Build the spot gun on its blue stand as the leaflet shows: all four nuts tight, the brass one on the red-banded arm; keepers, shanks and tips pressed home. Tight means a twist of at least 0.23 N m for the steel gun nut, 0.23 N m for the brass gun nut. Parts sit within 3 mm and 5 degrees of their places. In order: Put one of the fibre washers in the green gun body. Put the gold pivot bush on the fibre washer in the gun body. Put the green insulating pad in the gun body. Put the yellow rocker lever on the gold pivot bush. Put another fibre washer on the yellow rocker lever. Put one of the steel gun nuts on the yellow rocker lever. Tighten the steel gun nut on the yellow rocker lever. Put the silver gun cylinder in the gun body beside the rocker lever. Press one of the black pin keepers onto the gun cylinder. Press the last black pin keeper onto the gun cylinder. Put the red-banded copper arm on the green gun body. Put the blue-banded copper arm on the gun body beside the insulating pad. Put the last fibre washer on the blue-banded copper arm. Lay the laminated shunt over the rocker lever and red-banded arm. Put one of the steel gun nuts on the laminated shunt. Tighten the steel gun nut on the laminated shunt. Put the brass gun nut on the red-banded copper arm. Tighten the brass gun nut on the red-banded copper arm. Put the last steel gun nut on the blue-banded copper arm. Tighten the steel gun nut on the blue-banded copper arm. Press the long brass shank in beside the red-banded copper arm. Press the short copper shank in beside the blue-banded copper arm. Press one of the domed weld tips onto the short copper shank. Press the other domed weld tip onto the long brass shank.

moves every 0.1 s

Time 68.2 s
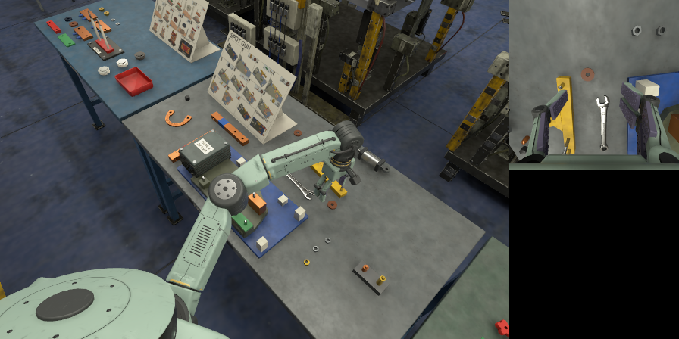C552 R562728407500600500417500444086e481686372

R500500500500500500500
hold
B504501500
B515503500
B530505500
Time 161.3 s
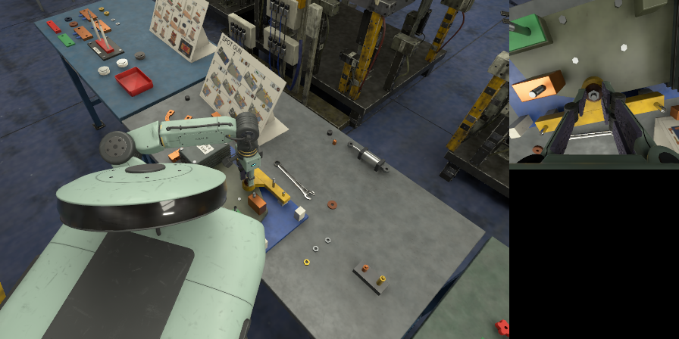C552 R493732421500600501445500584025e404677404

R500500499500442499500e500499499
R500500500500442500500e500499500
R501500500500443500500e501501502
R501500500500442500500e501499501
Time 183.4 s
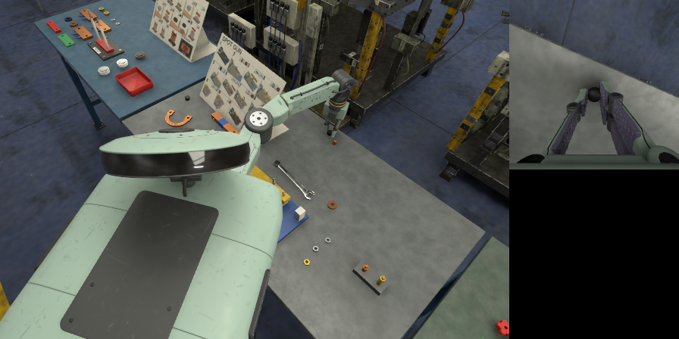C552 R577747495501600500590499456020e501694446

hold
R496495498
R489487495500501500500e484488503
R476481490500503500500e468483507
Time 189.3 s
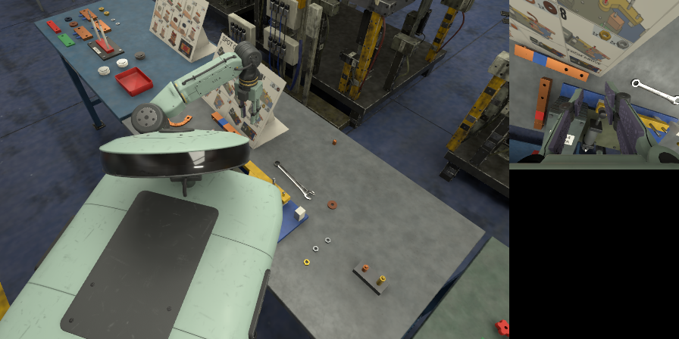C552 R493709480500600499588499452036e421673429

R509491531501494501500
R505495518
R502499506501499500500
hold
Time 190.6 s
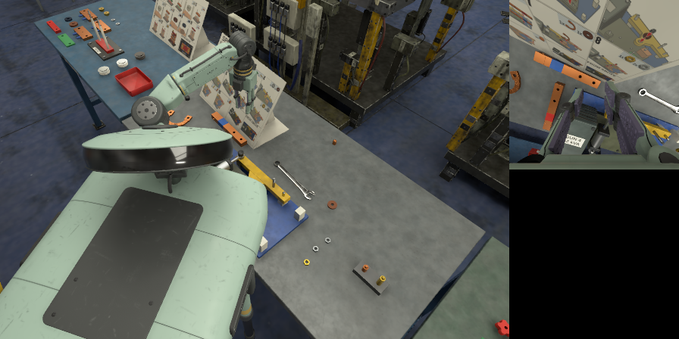C552 R486707488500600500590500456036e418672435

B500531500
B501534500
B501536500
B500539500
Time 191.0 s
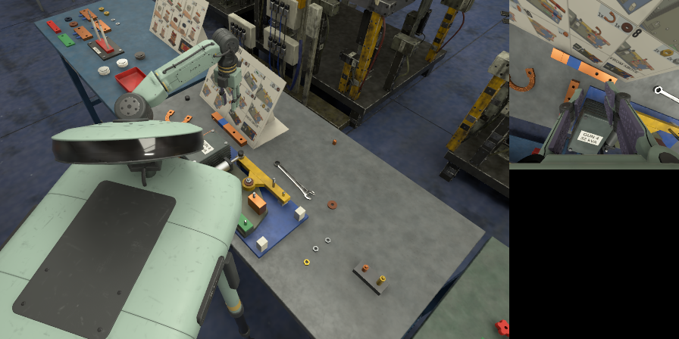C552 R472707493500600500590500456036e404672439

B500540500
B500542500
B501543500
B501543500
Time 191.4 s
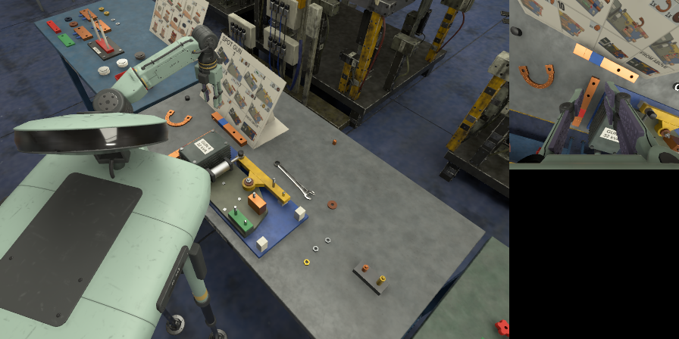C552 R455707498500600500590500456036e387672444

B501544500
B500544500
B500542501
B500541500
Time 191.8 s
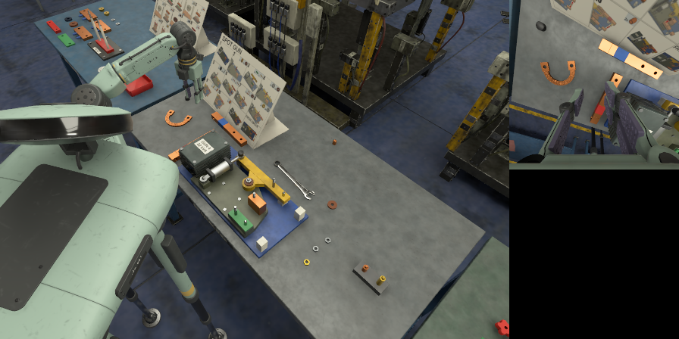C552 R437707503500600500590500456036e369672450

B501539500
B501537500
B500534500
B500531500
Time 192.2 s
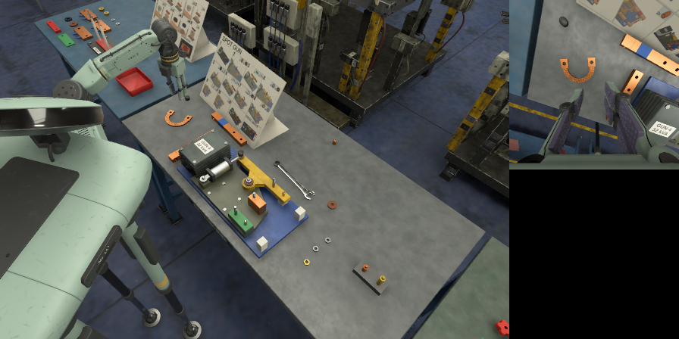C552 R421707508500600499590500456036e353672455

B500527500
B500524500
B500520500
B500516500
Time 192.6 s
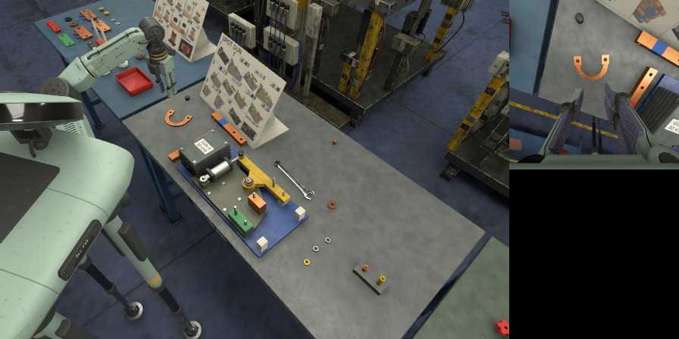C552 R411707511500600500590500456036e343672457

B500512500
B500508500
hold
hold
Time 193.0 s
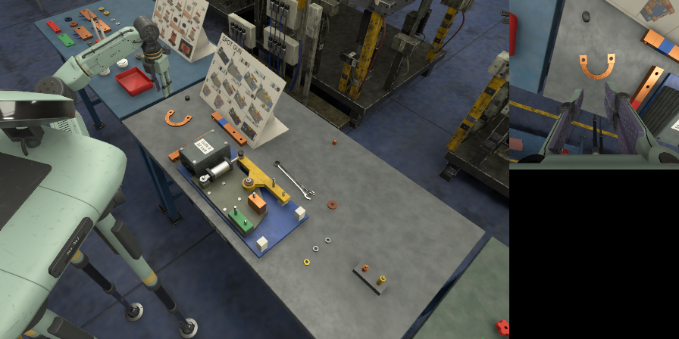C552 R407707512500600500590500456036e339672458

hold
R503508511500498500500
R506516523500496500500
R511525535500492500500e520511516
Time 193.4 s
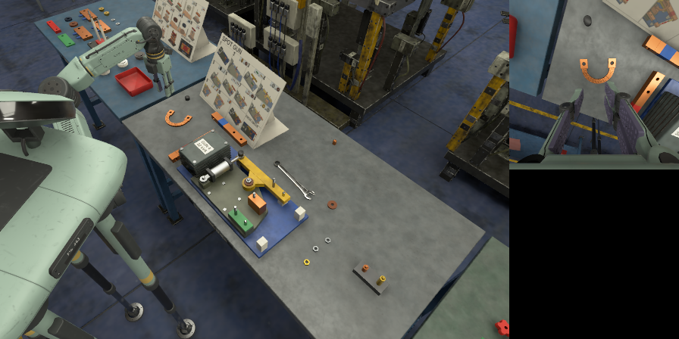C552 R409711516500600499591500458036e342674461

R513530542500488500500e526513518
R513533545501486500500e530516520
R513534546501485500500e533520520
R512531540501487500500e531517516
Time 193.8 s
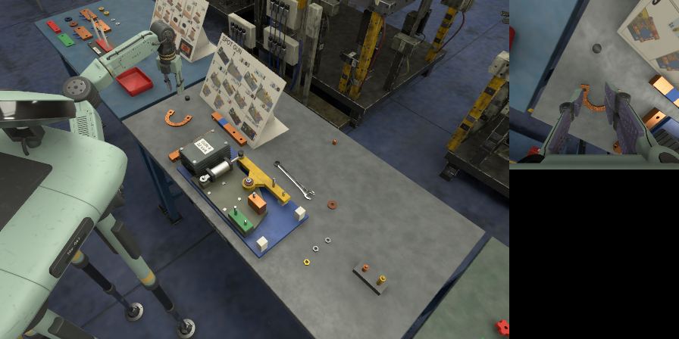C552 R414724535500600498597500476036e355681470

R511528534502489500500
R507523523502492500500
R504520515501495500500
R502512508501498500500
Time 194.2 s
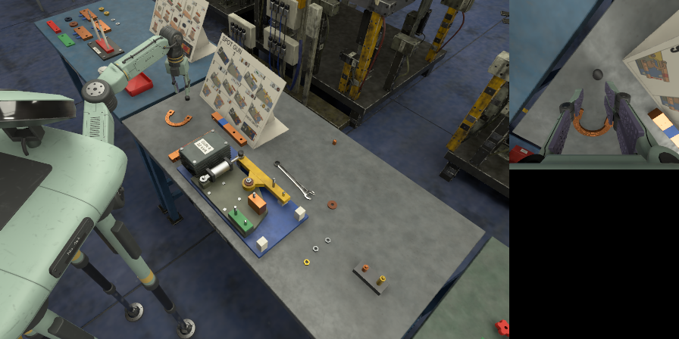C552 R417735546500600499599500489036e365687474

hold
hold
hold
R502509504
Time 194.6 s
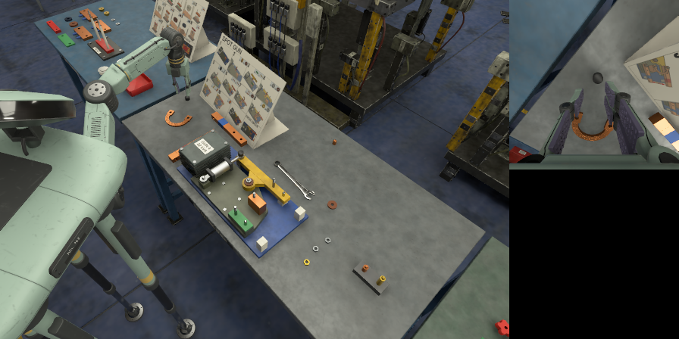C552 R418736547500600500599500489036e365688474

R504519506
R505522507
R503519506501500500500
R503515504e503505502
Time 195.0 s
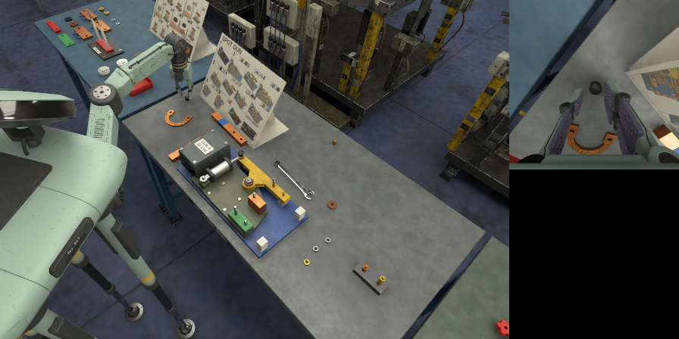C552 R419744549500600500599500489036e367693476

R503511503e503502501
R502506502
hold
hold
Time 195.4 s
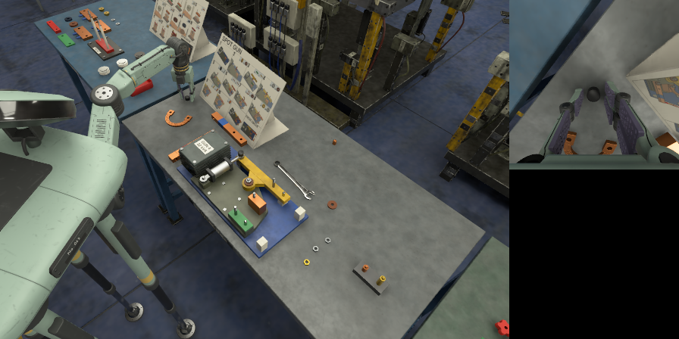C552 R420747550500600500599500489036e368693476

hold
R500500500500500500474
hold
hold
hold
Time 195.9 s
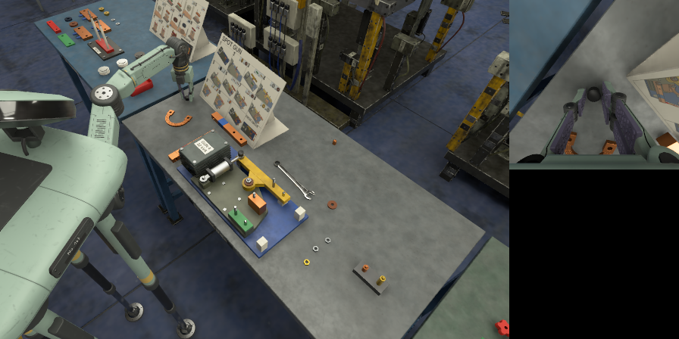C552 R420747550500600501599500489027e368693476

hold
R500500500
hold
hold
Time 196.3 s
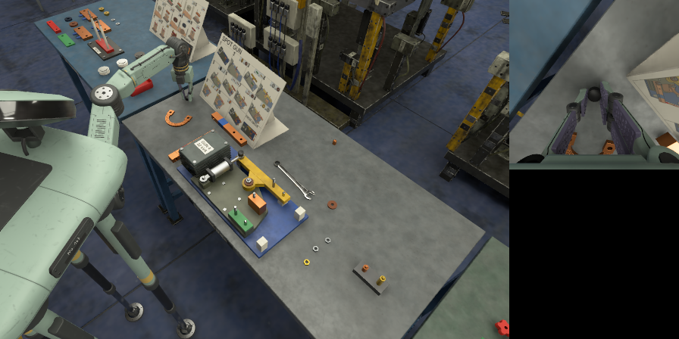C552 R420747550500600501599500489020e368693476

R501498499
R504489493500501500500
R508479485500503500500
R515473473500507500500
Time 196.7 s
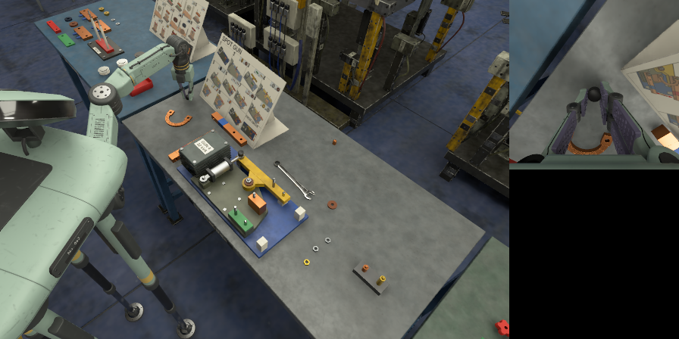C552 R422743547500600501599500487020e367691475

R521471463499510500500e490481493
R524472457499511500500e492480493
R526471453499512500500e494482493
R526472452499513500500e497483494
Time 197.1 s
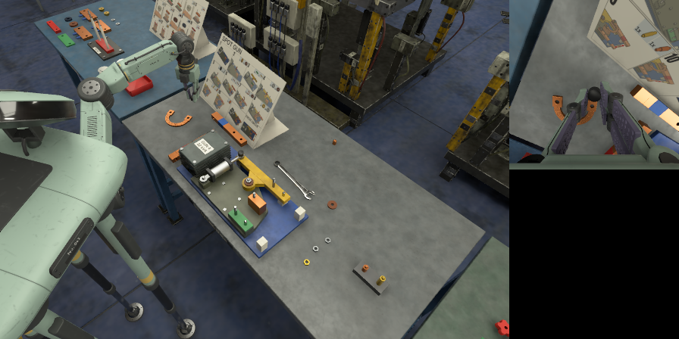C552 R430732532500600501596500473020e362683472

R526473452499513500500e500484495
R526473450499513500500e502485495
R526474448499513500500e504485495
R523477448499512500500e504486495
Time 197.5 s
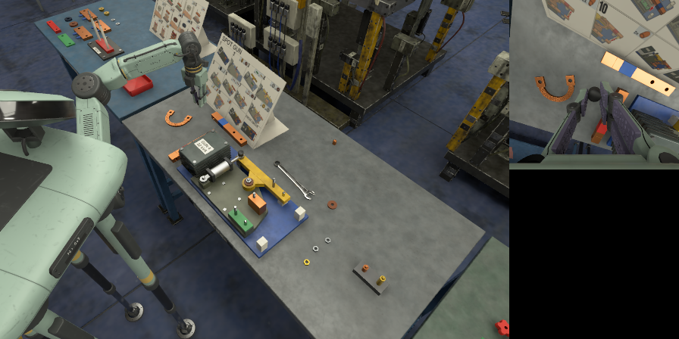C552 R443719508500600501588501453020e363676470

R521479445499512500500e504487495
R517483443498512500500e503489495
R514485441498513500500e503490496
R511489440499513500500e502491496
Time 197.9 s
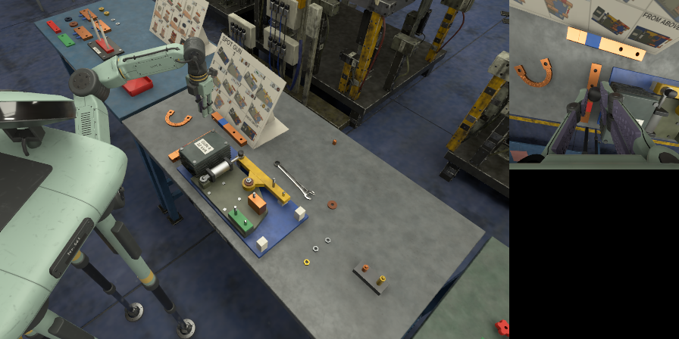C552 R451711484500600501578500438020e364671468

R508491438499513500500e503491496
R504495439499513500500e503495498
R502498439499513500500e509508506
R501501439499512500500
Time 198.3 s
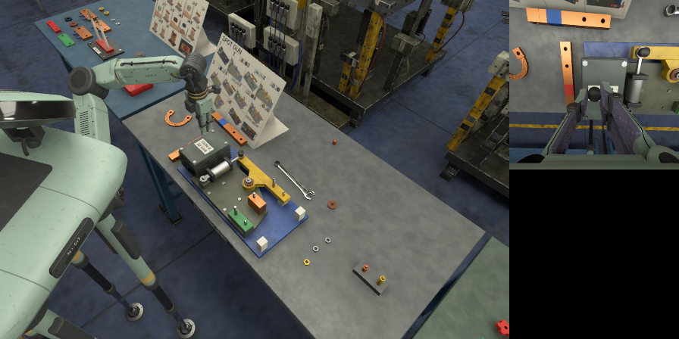C552 R453708457501600502565501424020e365669467

R500504438498512500500
R500508440498512500500e516497501
R500514442499513500500e518496501
R499522454499511501500e520506505
